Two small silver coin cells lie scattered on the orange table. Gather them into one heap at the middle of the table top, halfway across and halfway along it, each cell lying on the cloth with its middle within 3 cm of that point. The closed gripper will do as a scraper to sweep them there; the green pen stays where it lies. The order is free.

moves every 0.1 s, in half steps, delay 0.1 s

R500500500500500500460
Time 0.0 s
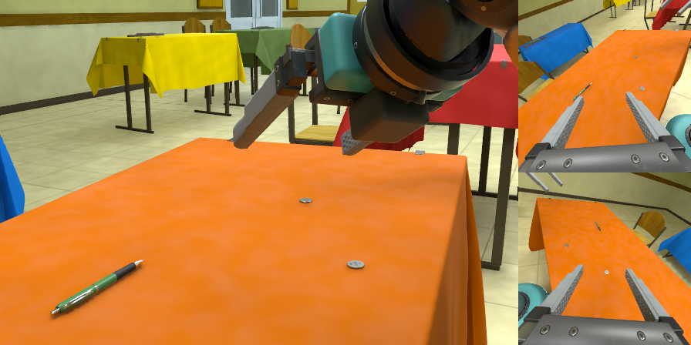C516 R547525475429553454439486578080e642534486 L506526362465552578594514532080e575542307

R493512500498500499460
R481534499497498498460
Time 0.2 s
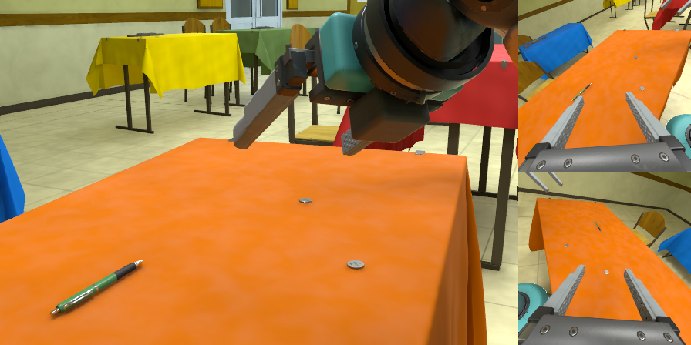C516 R547525475429553454439486578070e642534486 L506526362465552578594515532080e575542307

R465556497497496498460
R454574496495494496460
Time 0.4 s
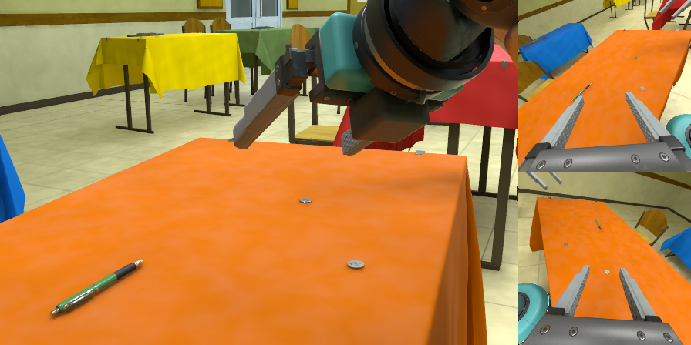C516 R545530474430553452438488577052e641535486 L506526362465552578594515532080e575542307

R448582494494494495460
R446584496494494495500
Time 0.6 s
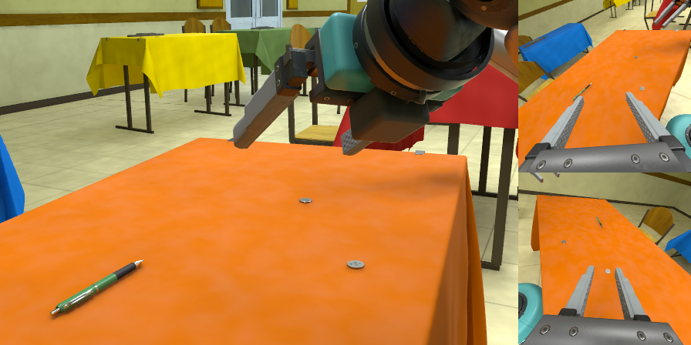C516 R539539474432553449436490576034e638537484 L506526362465552578594515532080e575542307

R448586497495494494500
R451588496495494494500e448518477
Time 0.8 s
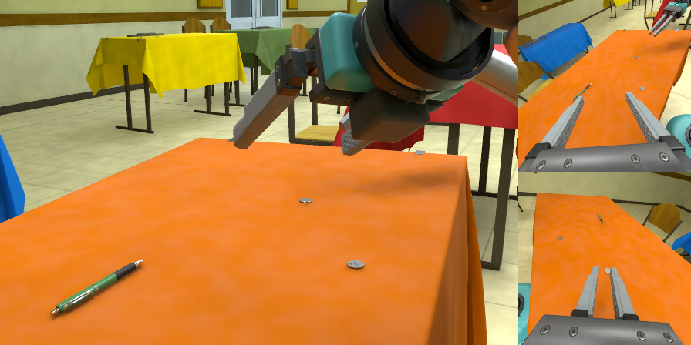C516 R533548473434553446434494574016e633539482 L506526362465552578594515532080e575542307

R456584495496496495500
R466572495496496495500
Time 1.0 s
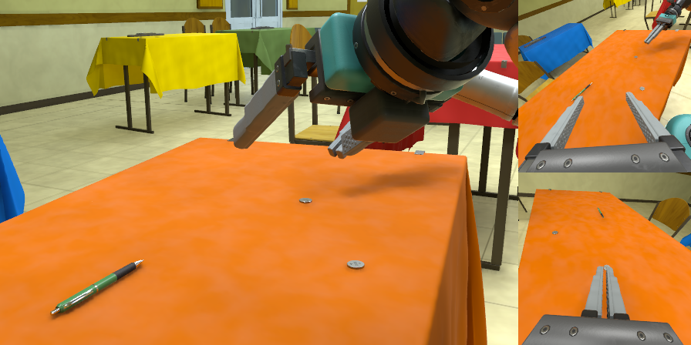C516 R528558473437553443432497573005e627541480 L506527362465552578594515532080e575542307

R478556499
R486540499498498499500
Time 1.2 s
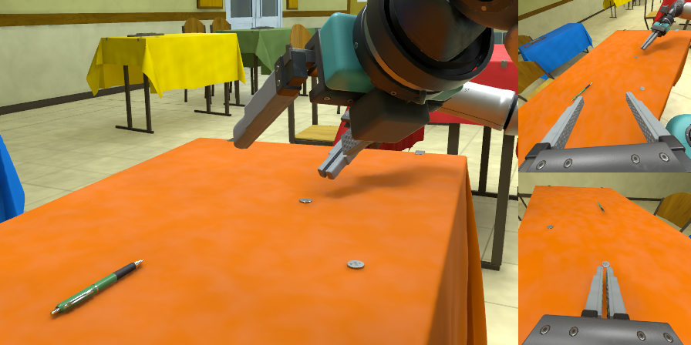C516 R525566472439553441430499572005e622542478 L506526362465552578594515532080e575542307

R493524500
R497508500498500499500
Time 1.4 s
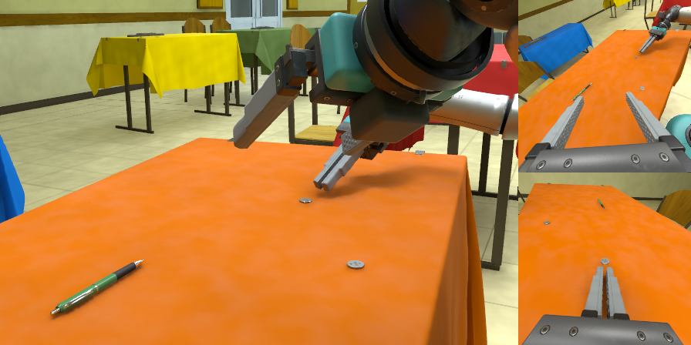C516 R524569472439553441430499571005e620542477 L506526362465552578594515532080e575542307

hold
hold
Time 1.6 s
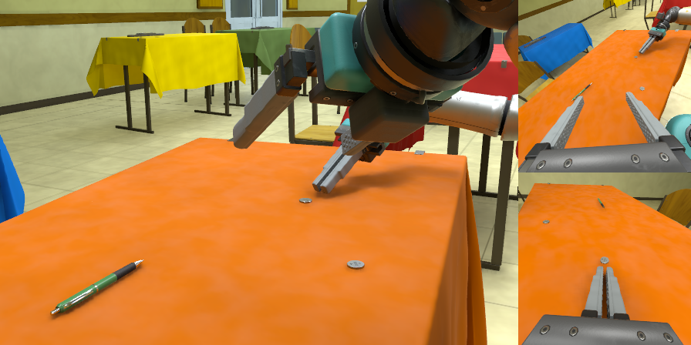C516 R523570472439553440430500571005e619542477 L506526362465552578594515532080e575542307

R498502499
R495512494
R491518489
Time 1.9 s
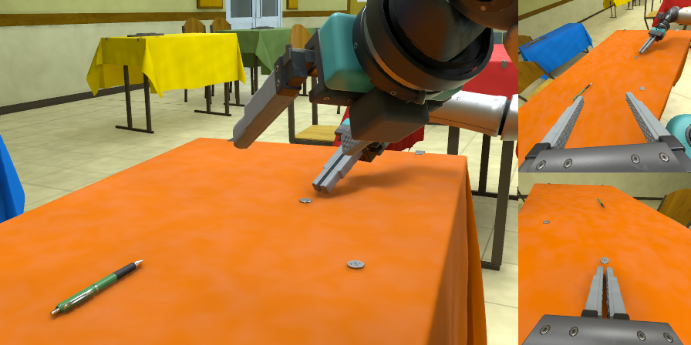C516 R523570472439553441430500571005e619542477 L506526362465552578594515532080e575542307

R493514493
hold
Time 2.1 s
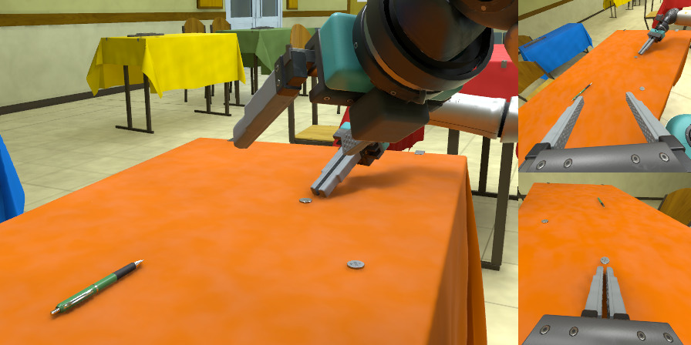C516 R522571471439553440430500571006e619542476 L506526362465552578594515532080e575542307

hold
R496504495
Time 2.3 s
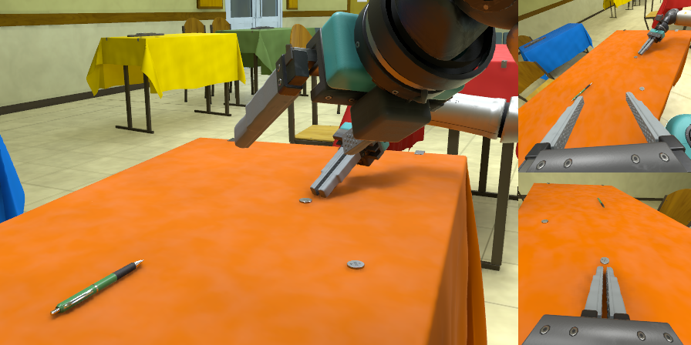C516 R522571471439552440430500571006e619542476 L506526362465552578594515532080e575542307

R495496494
R488496489
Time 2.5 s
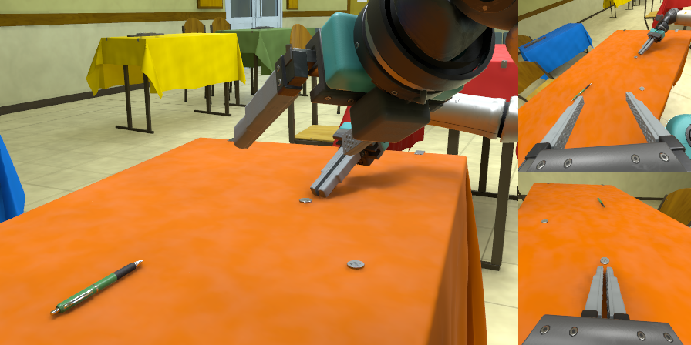C516 R522571471439553440430500571005e619542476 L506527362465552578594515532080e575542307

R483498485
R480500480500502500500
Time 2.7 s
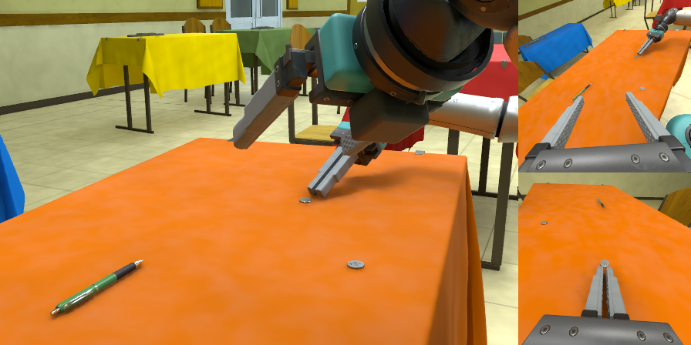C516 R521571470439553440430500571005e618542476 L506527362465552578594514532080e575542307

R475500477
R468498469
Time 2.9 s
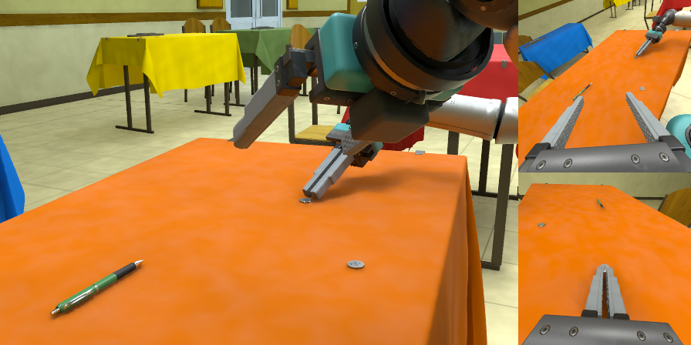C516 R518571467439553441430500572005e617543475 L506526362465552578594514532080e575542307

R463500466
R461500462e468504476
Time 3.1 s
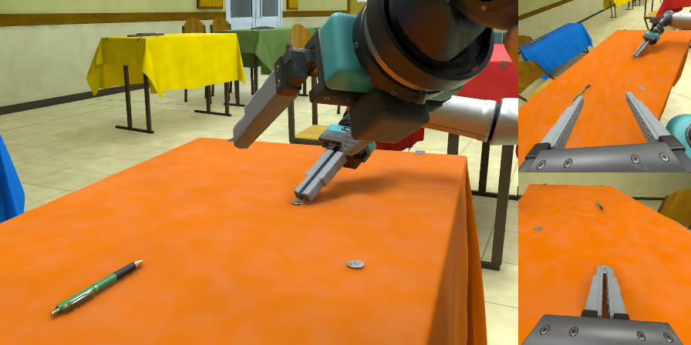C516 R515571464439553441430500572005e614543474 L506526362465552578594515532080e575542307

R461498462
R461500462
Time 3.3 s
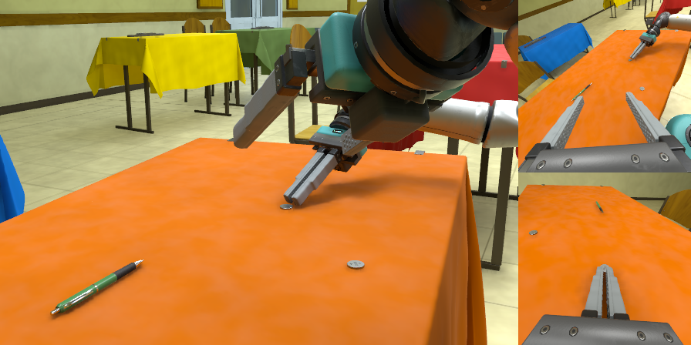C516 R510571459439553441430500572005e611543471 L506526362465552578594515532080e575542307

R463502463
R466500468
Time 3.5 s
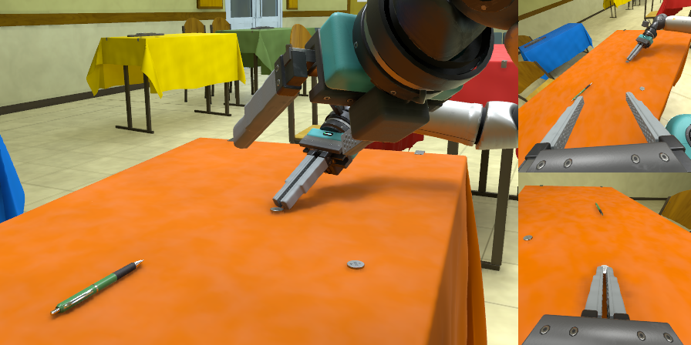C516 R506571455439553441430500572005e607543469 L506526362465552578594515532080e575542307

R473500473
R480498483
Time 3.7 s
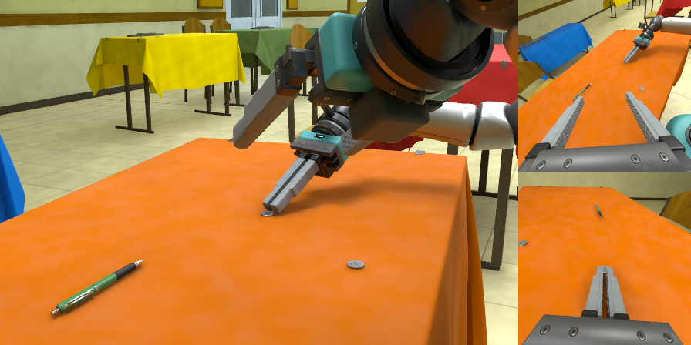C516 R503571452439553441430500572005e604543468 L506526362465552578594515532080e575542307

R487500488
R493504493
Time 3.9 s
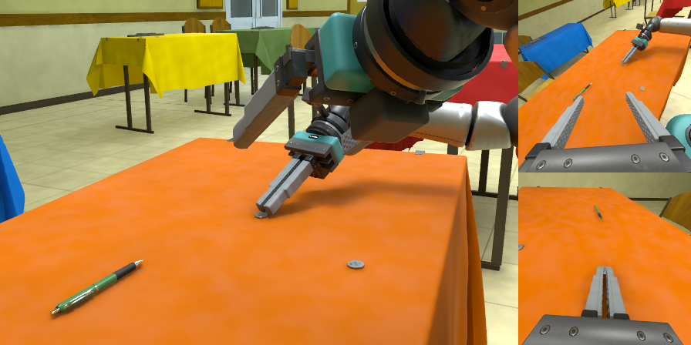C516 R501571450439553441431500572005e602542467 L506526362465552578594515532080e575542307

R498508496
R500506500
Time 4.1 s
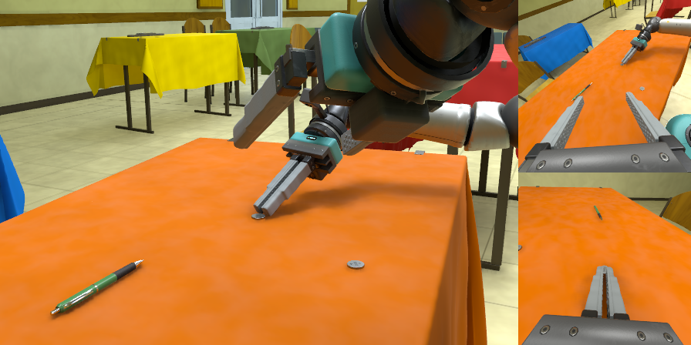C516 R500571450439553441431500572005e601542466 L506526362465552578594515532080e575542307

hold
hold
R502500501
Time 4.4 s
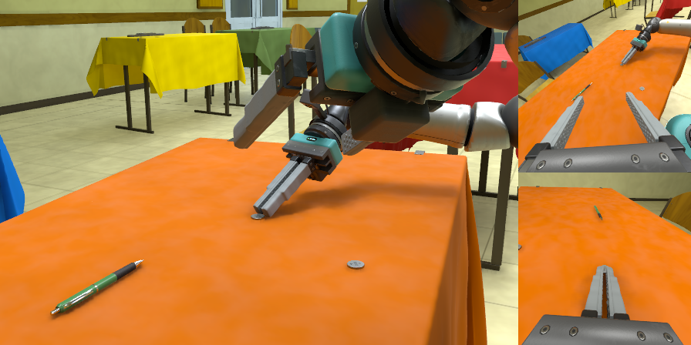C516 R500571450439553441430500572005e601542466 L506526362465552578594515532080e575542307

R498496499
R488496489
R475498477
